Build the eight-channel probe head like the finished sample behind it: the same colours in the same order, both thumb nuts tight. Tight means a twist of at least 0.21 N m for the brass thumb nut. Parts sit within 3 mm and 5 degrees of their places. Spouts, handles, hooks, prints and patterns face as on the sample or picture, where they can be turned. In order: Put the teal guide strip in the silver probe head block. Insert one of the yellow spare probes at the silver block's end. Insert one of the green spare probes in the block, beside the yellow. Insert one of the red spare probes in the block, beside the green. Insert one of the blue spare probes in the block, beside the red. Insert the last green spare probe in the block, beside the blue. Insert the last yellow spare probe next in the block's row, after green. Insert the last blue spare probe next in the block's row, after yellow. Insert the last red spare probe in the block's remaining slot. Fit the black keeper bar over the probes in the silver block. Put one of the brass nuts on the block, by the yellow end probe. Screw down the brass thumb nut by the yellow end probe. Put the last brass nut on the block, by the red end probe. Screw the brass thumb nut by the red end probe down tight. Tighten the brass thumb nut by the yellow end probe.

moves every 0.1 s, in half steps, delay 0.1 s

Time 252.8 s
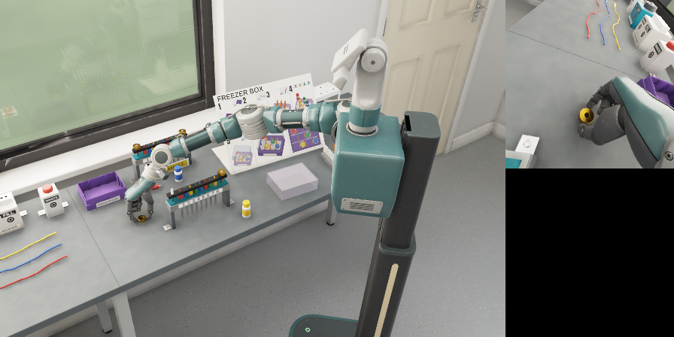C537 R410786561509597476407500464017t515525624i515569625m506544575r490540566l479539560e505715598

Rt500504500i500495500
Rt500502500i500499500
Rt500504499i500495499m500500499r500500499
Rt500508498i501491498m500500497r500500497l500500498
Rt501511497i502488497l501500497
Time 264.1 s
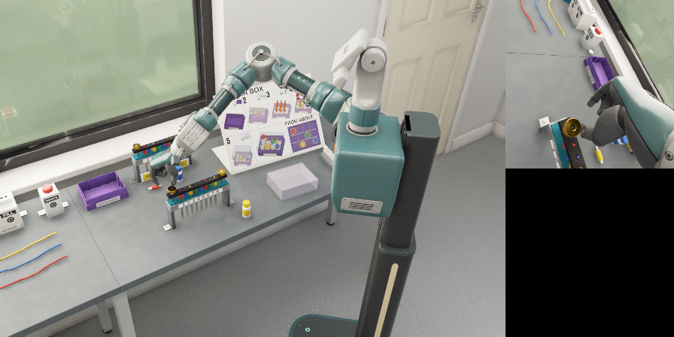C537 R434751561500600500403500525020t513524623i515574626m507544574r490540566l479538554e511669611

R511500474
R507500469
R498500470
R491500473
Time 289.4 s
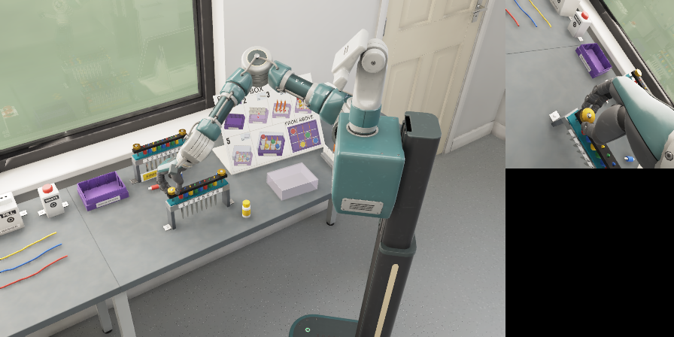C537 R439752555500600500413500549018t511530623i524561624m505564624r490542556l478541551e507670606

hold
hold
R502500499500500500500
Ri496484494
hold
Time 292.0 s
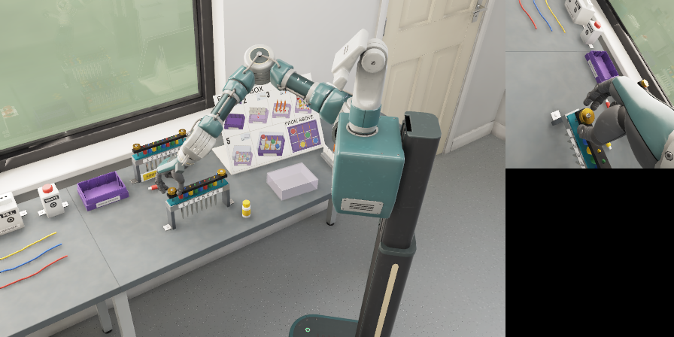C537 R439752556500600500403500524034t515522625i523572626m506571625r490540566l478539560e511670611

R501498497501472502500
hold
hold
Rt500503500i500497500m500499501
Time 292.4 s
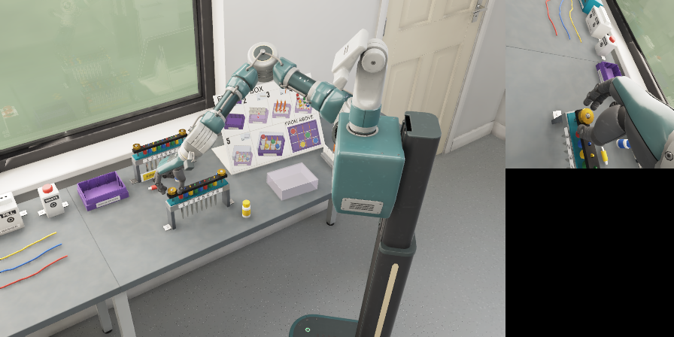C537 R439752556500600500401500511034t515522625i523572626m506571625r490540566l478539560e512670613

Rt500509500i500491500m500494501
Rt500513500i500487500m500489501
Rt500503500i500493500m500488500
R501498497t500499499i500498499m500494499
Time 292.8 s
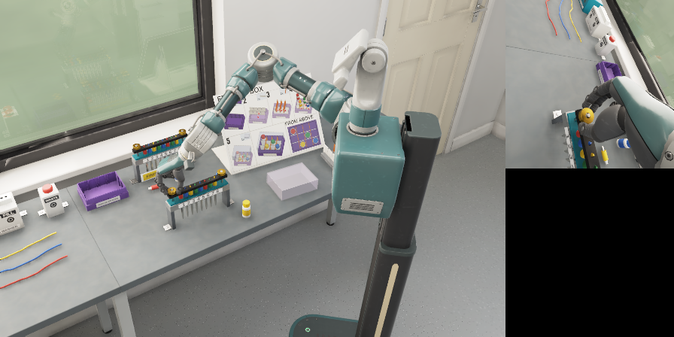C537 R439752556500600500401499512022t515527626i524564627m506564627r490540566l478539560e512670613

Rt501516495i499491497m500495497l501501499
Rt503531489i498485495m500490494r500500497l501501498
Rt504538485i497483494m500487493l501500497
Rt504533488i497484495r500500497l501500497
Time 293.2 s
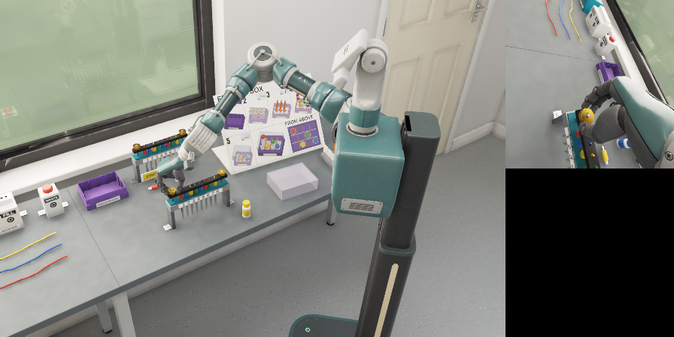C537 R439752556500600500401500512019t514528625i524562626m507563625r490540564l479539558e512670613

R501498497500512500500i497484494r500500497
R501498497500524500500t505533487i497483494m499486493r500500497l501500498
R501498497500532500500t506534487l500500498
R502498499500534500500t508537484i496482493m498484492r500500497l500500498
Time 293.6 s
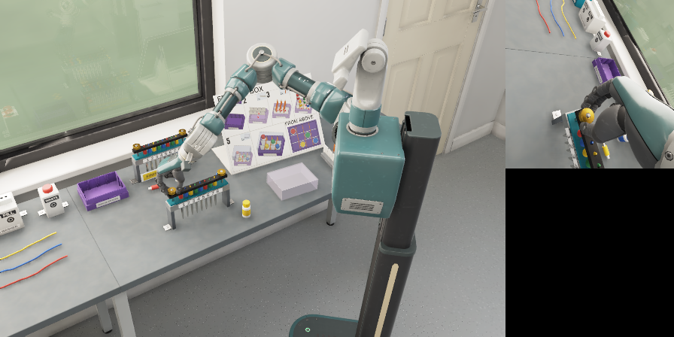C537 R439752556500600500402500522019t512529625i525562626m507563625r490540561l479539555e511670611

R502498499500528500500t510539482i496481492m498482491l500500498
R502498499502518499500r500501497l500501498e489498483
R501498497502510499500t512538483m500483492l500501498
R499498498500510500500
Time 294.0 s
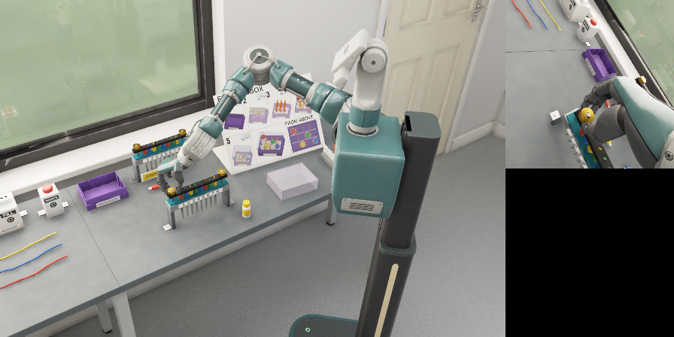C537 R439752556500600500408500538017t510530624i526562626m505562625r490540558l479540553e509671608

R499498498500510500500
R501498497500510500500t514536484i495482493m499485493r500501499l500501499
R501498497500514500500
R501500497500498500500t515535485r500502499l500501499
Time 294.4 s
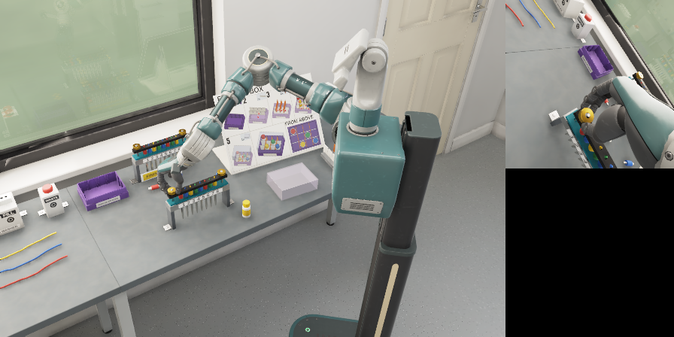C537 R439752556500600500411500546018t510529624i526561626m507563625r490541556l478541551e508671606

hold
hold
hold
hold
R501498497500508500500
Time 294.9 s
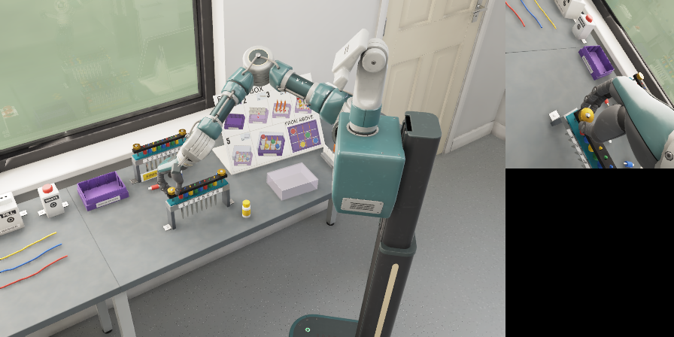C537 R439752556500600500410500543018t515529625i525561626m507562625r490543556l478542551e508671607

R500498496500516500500t509535485m498486494r499501500
R498498496503520501500
R498498496503522501500i496483493
R499498498500522500500t511535486
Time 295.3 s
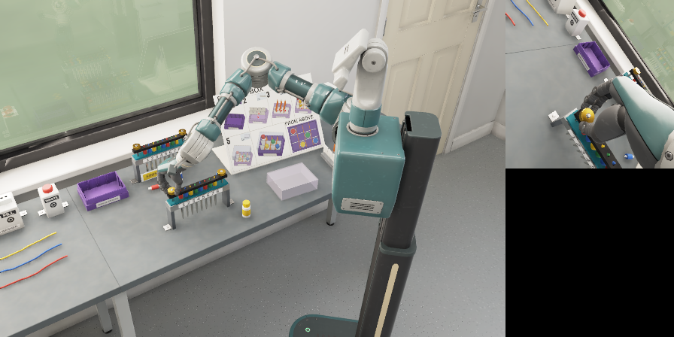C537 R439752556500600501415500553018t513529625i525560625m505563625r490543556l478542551e506671604

R500498500500520500500
hold
hold
hold
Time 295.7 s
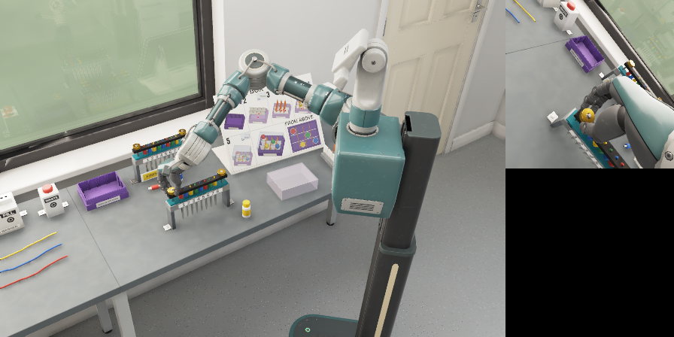C537 R439752556500600500420500560019t512527625i525560625m505563625r490543556l478542551e505672602

Rt507518495i497492497m500492497
Rt499500500i500499500m500499500
Rt500499500i500501500m500501500
R502498499500502500500t501499500i500502500m500502500
Rt501499500i500503500m500503500
Ri500503500m500503500
Rt502494499i500509500m500508500r500498503l500499503
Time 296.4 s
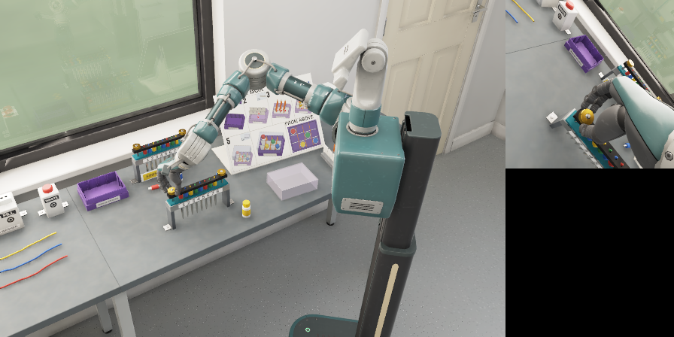C537 R439752556500600500421500561025t512525625i526563625m505566625r490543556l478542551e505672603

Rt503494499i499508500m501506500r500499503
Rt503497499m501503500r500498506l501498506
Rt501500500i499502500m501500500
Rt500502500i499501500l500500503
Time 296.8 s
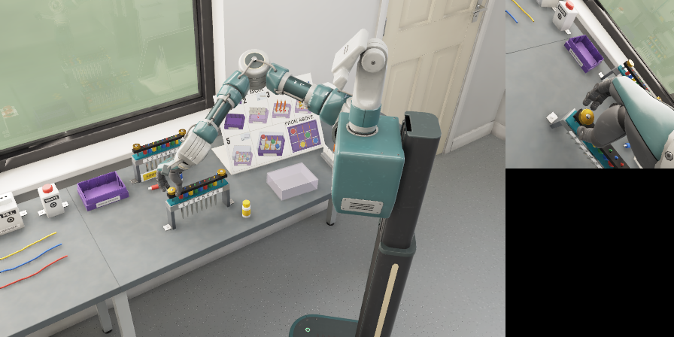C537 R439752556500600500421500561036t515520624i525571625m506571625r490541562l478539556e505672602

Rr500500502l500500502
Rr500500502
Rr500500502l501499502
Rr500500502l501500501
Rl501500501
R504500498r500499501
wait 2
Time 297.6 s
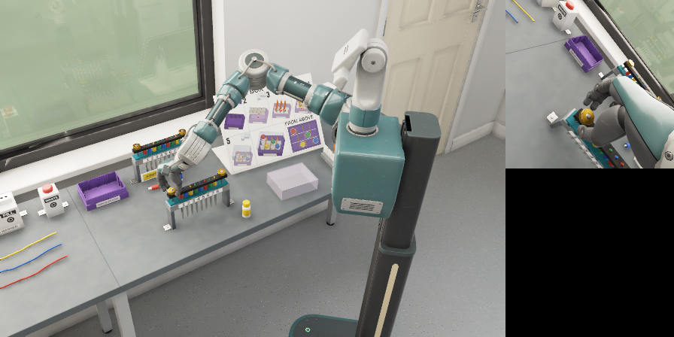C537 R439752556500600500421500561035t515522624i524572625m506571625r490540566l479539559e505672603

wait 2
Rt500503500i500497500m500497500
Rt500508500i500491500m500491500
Rt500512500i500488500m500488500
Rt500511500i500492500m500495500
Rt500501500i500499500
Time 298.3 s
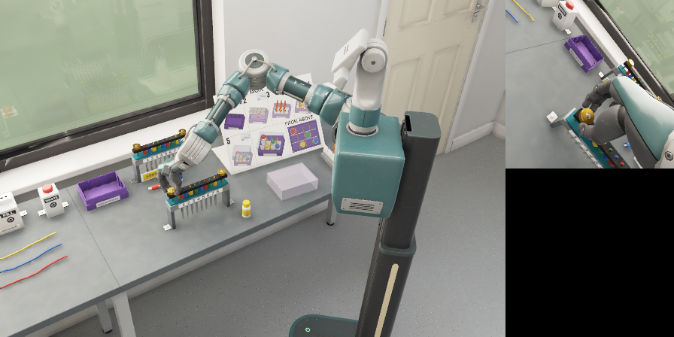C537 R439752556500600500421500561022t515527625i524563626m506564626r490540566l479539559e505672603

Rt502515495i498493497m499492496r500500499l500500499
Rt503529488i497486494m499485492r500500497l500500497
Rt505539481i497481492m499480490
R504498498500502500500t505538482m499482491r500500497l501501497e500492496
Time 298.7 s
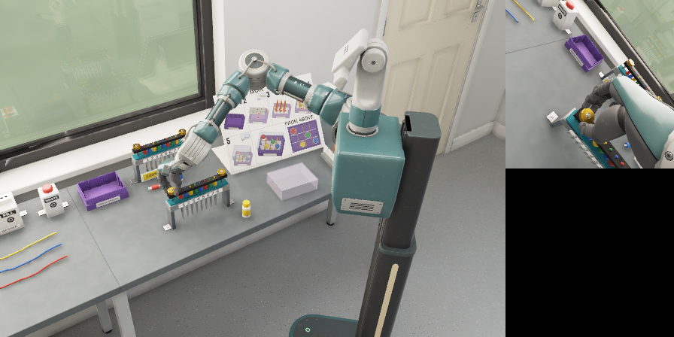C537 R439752556500600500421500561019t514529624i524562625m506563625r490540563l479539557e505672603

R502496499501514502500i497481493m499481491r500500497l501501498
R501496497501526502500l501501498
R502498499500534500500r500500497l500500498
R500498500500534500500
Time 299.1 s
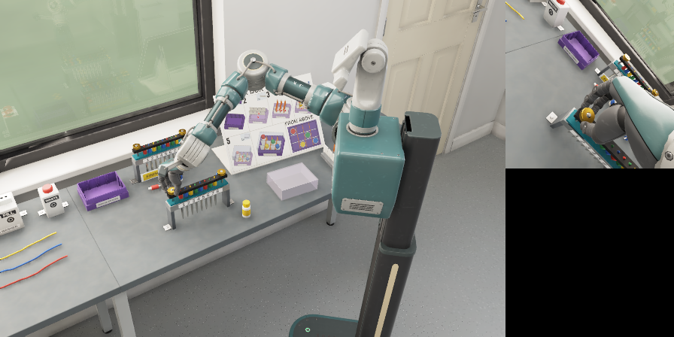C537 R439752556500600500430500572017t512530624i525562625m503562625r490540560l479540554e504671599

R500498500500534500500t509537483i495481492r500501497l500500498
R500496500500532500500
R500496500502528499500
R502498499502526499500t513537483r500501498l500501498
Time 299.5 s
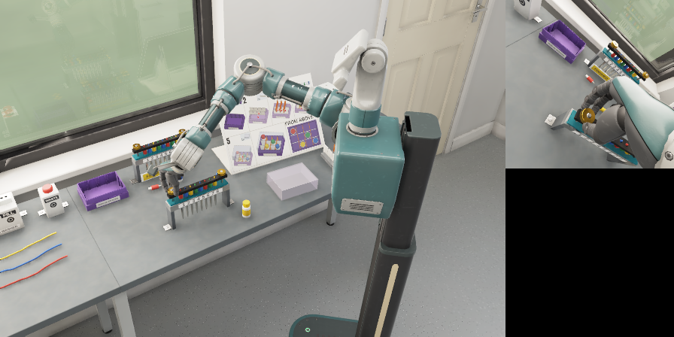C537 R439752556500600500447500585017t508530623i524561625m503562625r490541558l479540553e501673595

R502498499500520500500
R502498499500514500500t515537483r500501499
R502498499500510500500
R502498499500508500500t515537483m502482492r500502500l500501500
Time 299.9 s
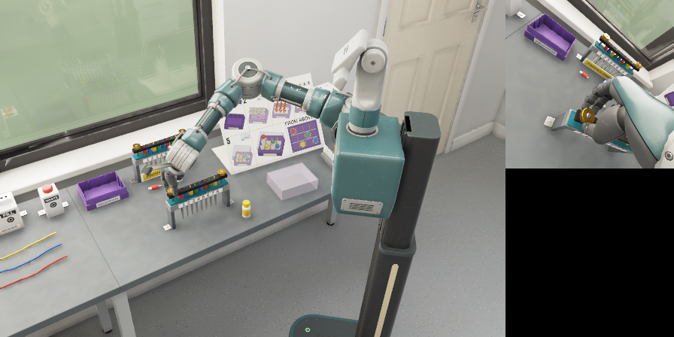C537 R439752556500600500457500590017t509529624i524561625m503562625r490542556l478541551e500674593

R502498499500508500500e497496490
R502498499500510500500
R501498497500510500500
R501498497500510500500t515536483m499482491
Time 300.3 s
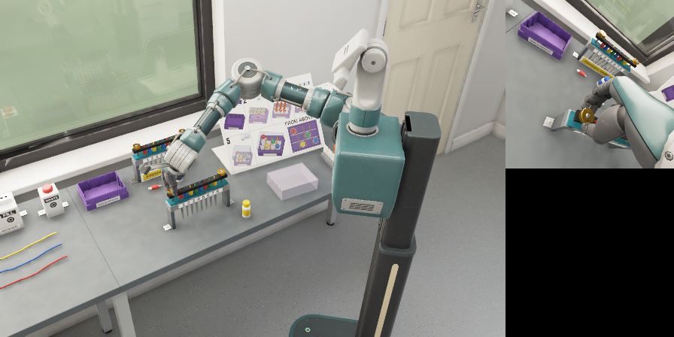C537 R439752556500600500462500593018t510529624i524561625m506563625r490543556l478542551e500674591

R502498499500508500500
R502498499500508500500
R501498497500500500500t516536484m499483492
hold
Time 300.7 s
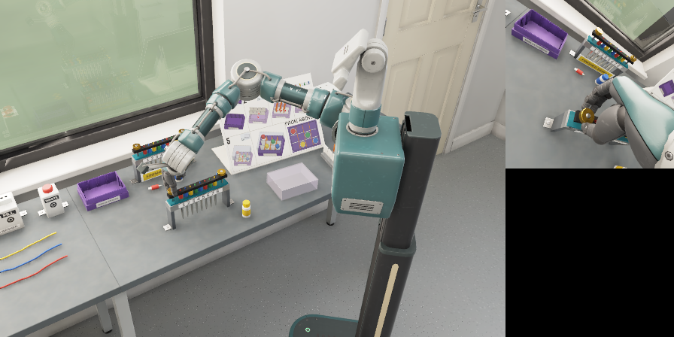C537 R439752556500600500465500594018t510529624i524561625m506563625r490543556l478542551e499674591

hold
hold
hold
R503498496500508500500
R503498496500516500500t515537483
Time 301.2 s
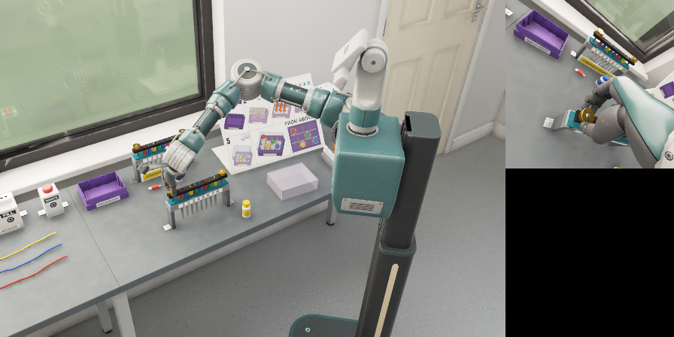C537 R439752556500600500465500594018t512529624i524561625m506562625r490543556l478542551e499674590

R503498496500520500500
R503498496500522500500
R501498497500522500500
R501498497500520500500i496481492m499482491
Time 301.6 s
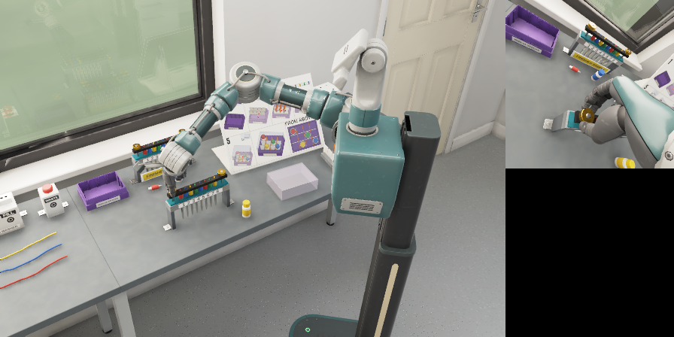C537 R439752556500600500479500598018t514529624i524561625m506562625r490543556l478542551e498676588

hold
R503498496500506500500
Rt512539481m501482491
hold
Rt509530489i498485495m501486494
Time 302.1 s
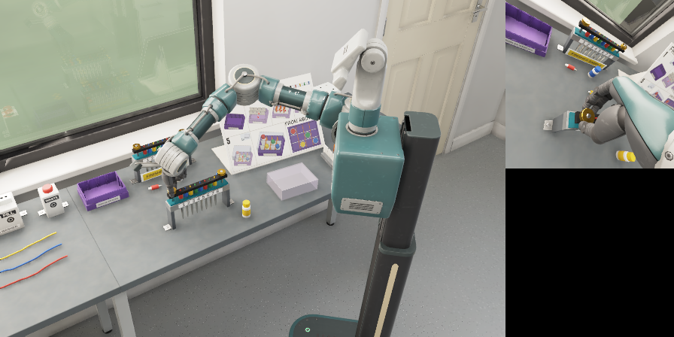C537 R439752556500600500483500599018t515529624i523562625m505562625r490543556l478542551e498676587

Rt503511497i499495498m500495498
Rt500499500i499500500m499500500
Rt500498500i500501500m499501500
Rt501498500i500501500m499501500
Rt501498500i500502500m499501500
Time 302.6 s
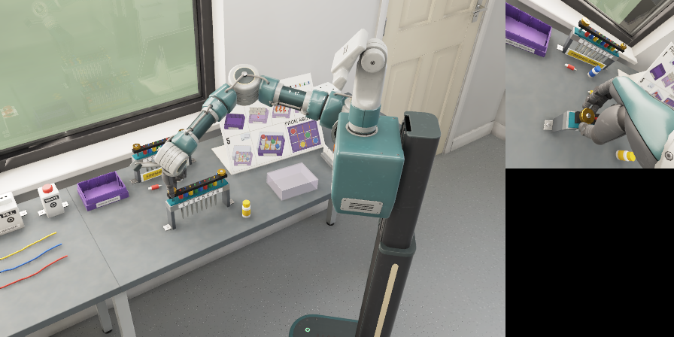C537 R439752556500600500484500599024t514526624i523565626m504565626r490543556l478542551e498676587

Rt501495499i499505499m500505499r500499501l500499501
Rt500494500i500508499m501508499r500500503l500500503
Rt500496500i500508499m502506499r500499504l500499504
Rt500499500i501503500m502502500l501498506
Rt500501500r500497504
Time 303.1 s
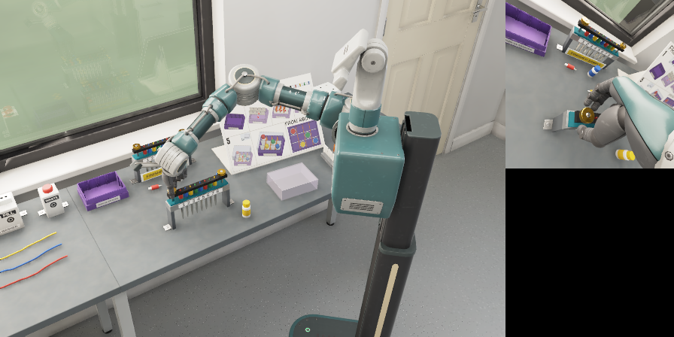C537 R439752555500600500484500599037t515521624i523573625m505572625r490542560l478541554e498677587

Ri501498501r500498504l500499502
Rr500499504l500500502
hold
Rr500500502
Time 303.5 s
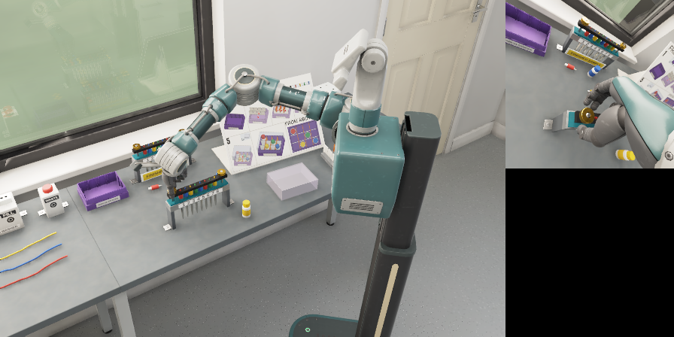C537 R439752556500600500484500599035t515522624i524571626m506571625r490540565l478540559e498677587

hold
Rl501499501
R502498499
hold
hold
R502498499
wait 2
R501484497
R504470498
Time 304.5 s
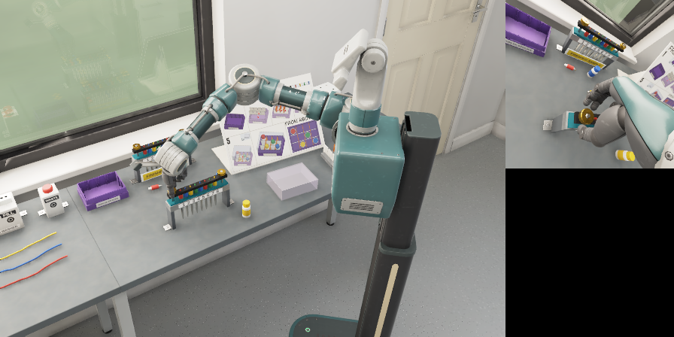C537 R439752556500600500484500599034t515522624i524571626m506571625r490540566l479539560e498676587

R508466503501496502500
R515472508500490500500e512474519
R526482516500480500500
R538492521500472500500
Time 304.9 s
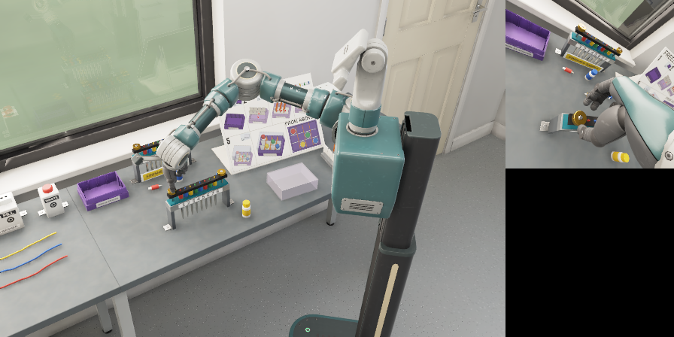C537 R441745557500600500479500598034t515522624i524571626m506571625r490540566l479539560e501671592

R544498524500468500500
R545498526500466500500
R548500527500464500500
R548500527500464500500
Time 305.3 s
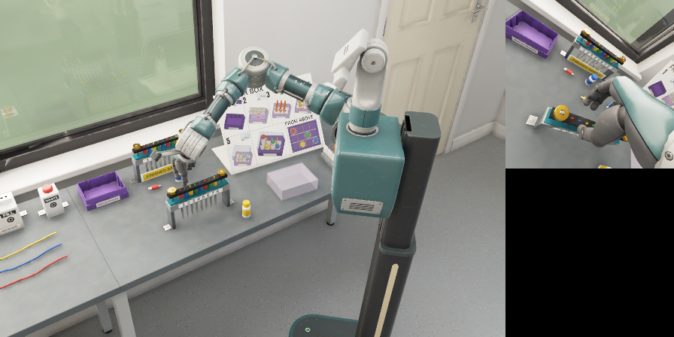C537 R449745563500600500457500590034t515522624i524571626m506571625r490540566l479539560e508668605

R548500527500464500500
R547498525500464500500e547488557
R547498525500464500500
R548498527502464499500
